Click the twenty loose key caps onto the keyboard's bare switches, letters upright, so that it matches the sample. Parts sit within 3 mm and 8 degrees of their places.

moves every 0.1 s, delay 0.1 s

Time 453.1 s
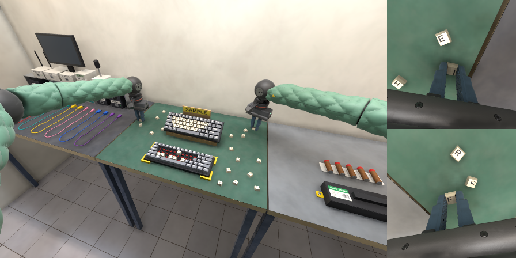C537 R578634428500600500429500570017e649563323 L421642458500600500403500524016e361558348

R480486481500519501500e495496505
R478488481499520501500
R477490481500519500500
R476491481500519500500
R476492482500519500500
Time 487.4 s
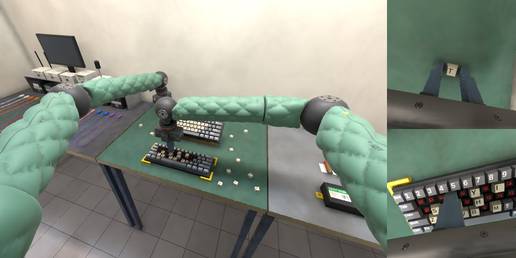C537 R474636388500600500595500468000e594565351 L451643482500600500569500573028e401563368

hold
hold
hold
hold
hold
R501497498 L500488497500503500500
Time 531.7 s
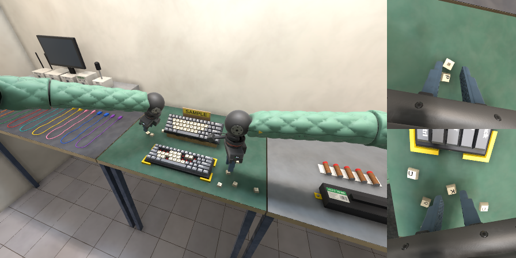C537 R536636365500600500496500600028e652561320 L438635429465587535549485586030e357545344

L501500499498514511500
L501501499498513511500
L500500499498510508500
L500499499499507505500
hold
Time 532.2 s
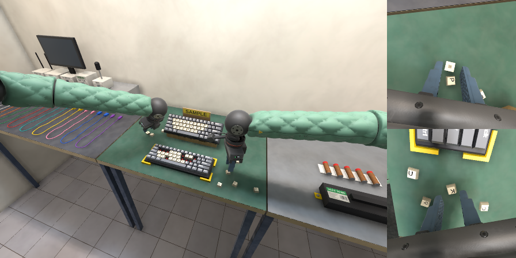C537 R536636365500600500496500600028e652561320 L438636429459582541569499572030e360542346

L501498499500501501500
hold
hold
L499506500
L498513502
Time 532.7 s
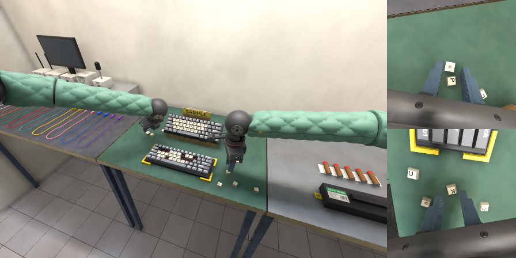C537 R536636365500600500496500600028e652561320 L438636430459581542571500571030e360541347

L497513502
L498509501
L498506501
L499503501
L500501500
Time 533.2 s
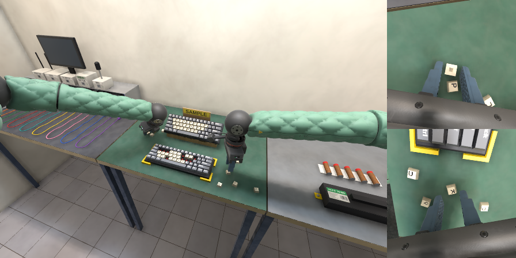C537 R536636365500600500496500600028e652561320 L436643431458581541571500571030e361545347

hold
L500499499
L500498499500500500470
hold
hold
hold
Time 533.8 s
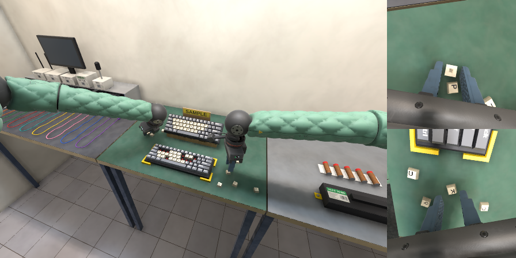C537 R536636365500600500496500600028e652561320 L436643431459581541571500571030e361545347

hold
hold
hold
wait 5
L501496499
L501494499
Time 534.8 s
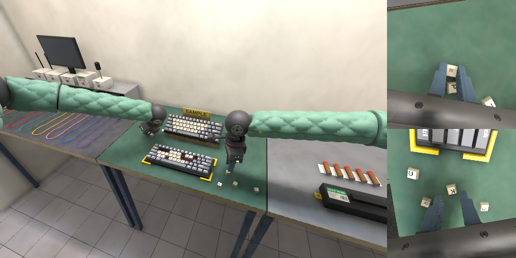C537 R536636365500600500496500600028e652561320 L436643431459581541571500571016e361545347

L500491499e506497504
L500488499
L501488498
L500491497
L497492496499500499500
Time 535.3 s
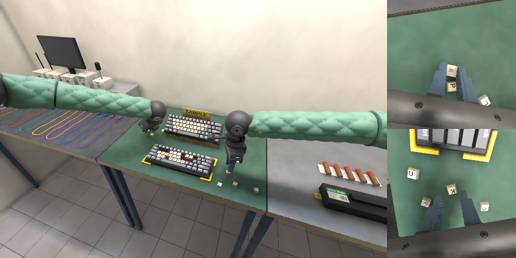C537 R536636365500600500496500600028e652561320 L436639431459581541571500571016e360543347

L495492495497499496500
L493494493494499492500
L493496491491499489500
L494497491489499487500
L494498491488499487500
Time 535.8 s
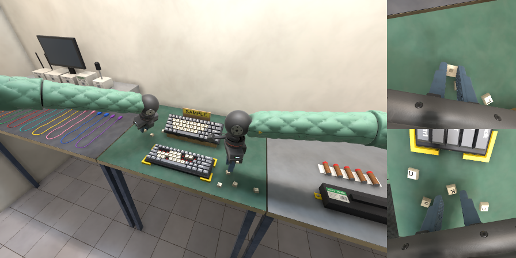C537 R536636365500600500496500600028e652561320 L433637428470590532569498572016e354543341

L494499491489499487500
L494499490489499487500e492506493
L494498490489499487500
L494498491489499487500
L494500490489499487500
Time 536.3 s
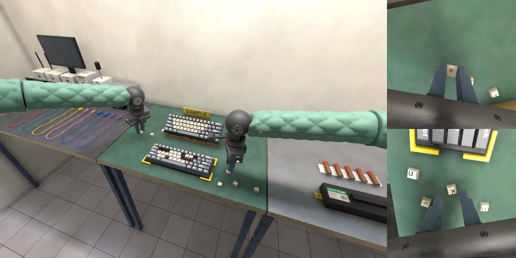C537 R536636365500600500496500600028e653561320 L429636423493599511568497574016e345545334

L494500490488499487500
L494500490488499487500
L494500491489499488500
L494500491489499488500
L494500490488499488500e501511502
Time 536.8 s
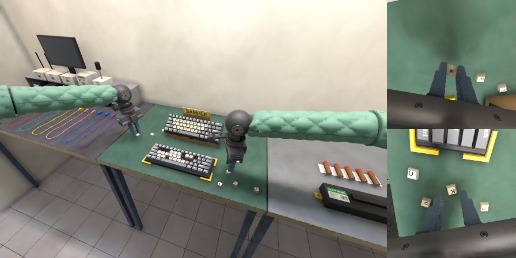C537 R536636365500600500496500600028e653561320 L426637419517598490565497576016e340551328

L495502491488499488500e503510504
L496503492488499488500
L497504492488499488500
L498503494489499488500
L500501495491499491500
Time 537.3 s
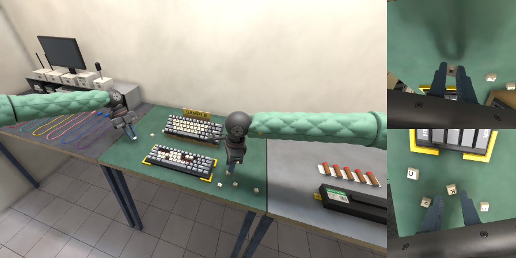C537 R536637365500600500496500600028e653561320 L424641415539587469563499577016e338557327

L501501497494499494500
L501503498497500497500
L500506499
L501505499
L501502499
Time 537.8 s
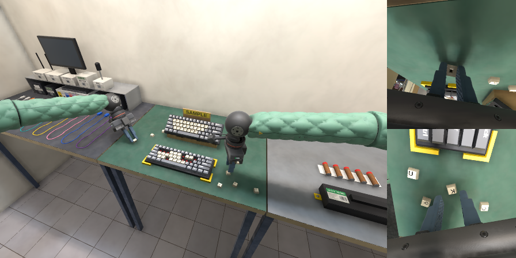C537 R537637365500600500496500600028e653561320 L423644414546581463563500578016e339561327

hold
hold
hold
L501498499500500500513
hold
hold
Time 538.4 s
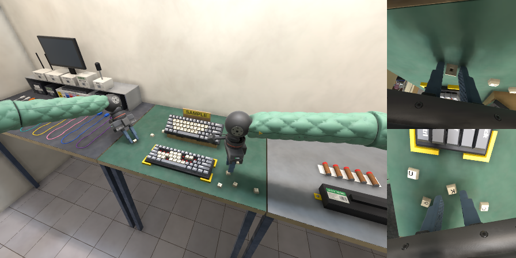C537 R537637365500600500496500600028e653561320 L423644414546581463563500578029e339562328

hold
L499494499
L498486501e505495506
L497478502
L496471503
